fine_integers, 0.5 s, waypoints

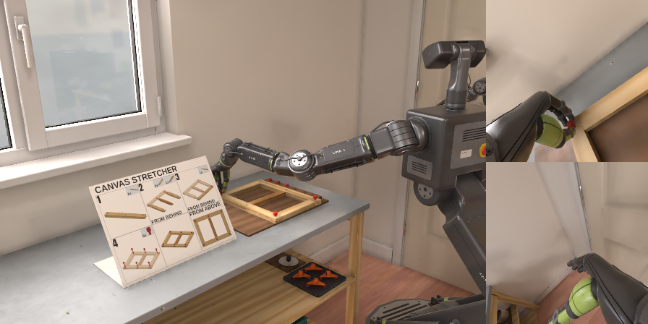R 418 -354 289, 35 71 -61, 80 -57 -21, 96, tips 15 -12 123, 21 106 124, 4 106 125, -13 107 122, -28 104 102. L 585 614 51, 0 1 -100, -96 -28 -1, 7, tips 15 -35 124, 25 -57 125, 6 -56 125, -10 -43 56, -22 -42 51. Base. Camera -1043 1278 712, 86 -41 -30, -43 -90 -2
41808,-35396,28858,-21908,-9930,-9140,9600,1493,-1202,12307,2112,10564,12424,394,10632,12533,-1255,10667,12163,-2815,10435,10223,58531,61435,5078,-25117,18753,-7,654,1504,-3494,12430,2459,-5723,12543,581,-5572,12506,-999,-4284,5586,-2168,-4166,5057,0,0,0

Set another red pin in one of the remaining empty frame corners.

41889,-35309,28850,-21915,-9934,-9132,9600,1492,-1200,12307,2112,10562,12425,393,10631,12533,-1256,10666,12164,-2816,10434,10224,58477,61480,4694,-25164,18801,69,0,1709,-4889,11956,2228,-4838,12240,538,-5012,12245,-1012,-4311,5574,-2090,-4089,5099,-14,-7,0
